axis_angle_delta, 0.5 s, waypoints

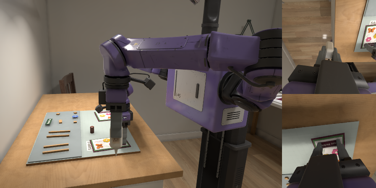R 386 -79 867, 0 0 -100, 7 100 0, 47. L 490 171 1023, 0 0 -100, -36 -93 0, 23. Base. Camera 664 687 1268, -41 -88 -25, -91 42 4

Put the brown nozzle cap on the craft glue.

right position: 0.6 -0.9 4.5; rotation: 0.00 0.01 -1.00 12.0; gripper: 3.8
left position: 0.0 0.0 0.0; gripper: 0.0
base: 0.0 0.0 0.0
